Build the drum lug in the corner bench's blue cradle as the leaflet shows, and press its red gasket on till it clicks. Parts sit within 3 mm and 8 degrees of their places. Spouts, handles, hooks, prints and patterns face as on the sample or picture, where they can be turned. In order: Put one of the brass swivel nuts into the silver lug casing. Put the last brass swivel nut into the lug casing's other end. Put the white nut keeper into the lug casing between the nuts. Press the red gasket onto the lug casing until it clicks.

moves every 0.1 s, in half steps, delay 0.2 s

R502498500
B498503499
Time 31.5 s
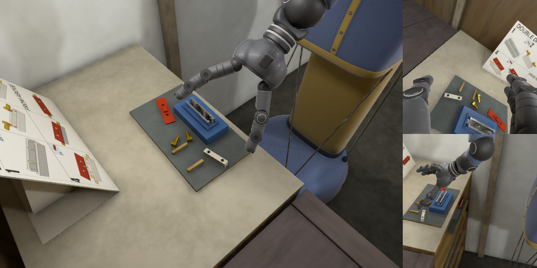C552 R506612346439564454422460548152t500408677i515590678m485590678e503468410

B494509495
B488518490
B482528486
B476537482
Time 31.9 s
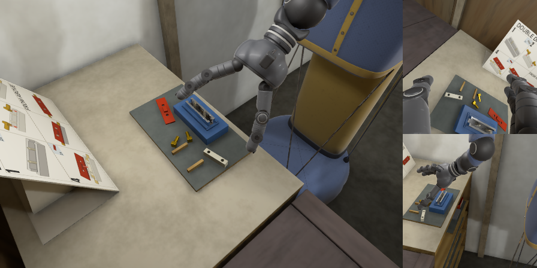C552 R508612346439565454422461548152t500408677i515590678m485590678e504468411

B472544478
R504498499 B468550475
B465554473
B464556471
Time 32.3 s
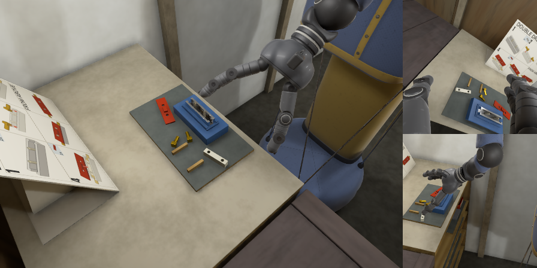C552 R520612346436564458425460553152t500408677i515590678m485590678e519468410

B464558471
B464557471
B465554473
B468550475
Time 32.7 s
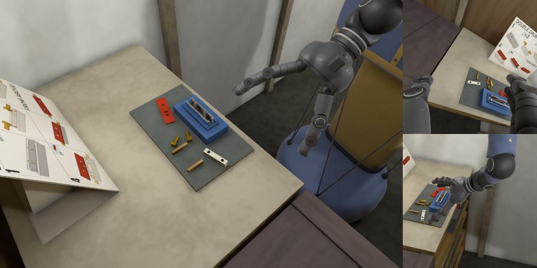C552 R538612345433564463429460559152t500408677i515590678m485590678e541468410

B472544478
B476537482
B481528486
B487519490
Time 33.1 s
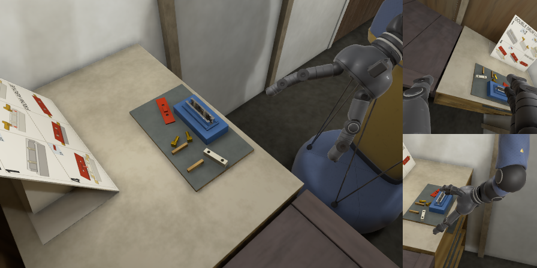C552 R553612343430564468434460564152t500408677i515590678m485590678e561468407

B494510495
hold
hold
hold
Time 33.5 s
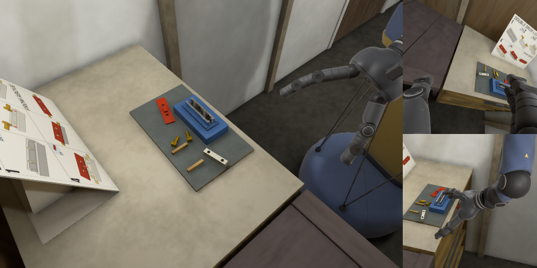C552 R558612341430564470436460565152t500408677i515590678m485590678e569468406

hold
hold
hold
hold
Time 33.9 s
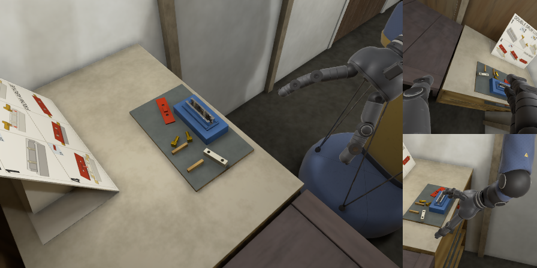C552 R557612342430564470435460565152t500408677i515590678m485590678e569468406

hold
hold
hold
hold
